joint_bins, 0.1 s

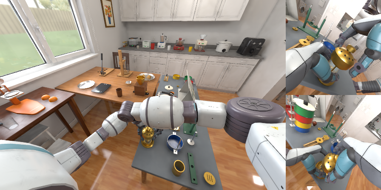R joints 106 -5 -106 99 68 -111 159, 532 199 126, 0 -1 -100, 59 -81 0, 101, tips 21 -3 153, 29 119 155, 6 117 155. L joints 39 32 -15 83 106 -98 -16, 533 200 52, -76 -51 -40, -56 83 0, 48, tips 21 -20 153, 29 -88 154, 5 -90 154. Torso joints 481. Base. Camera 191 44 699, 70 41 -59, 51 -86 0

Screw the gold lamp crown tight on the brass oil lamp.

126 133 129 138 109 132 103 217 128 128 128 128 128 128 128 128 128 128 128 128 128 128 128 128 72 128 128 128 128 128 128 128 128 128 128 128 128 128
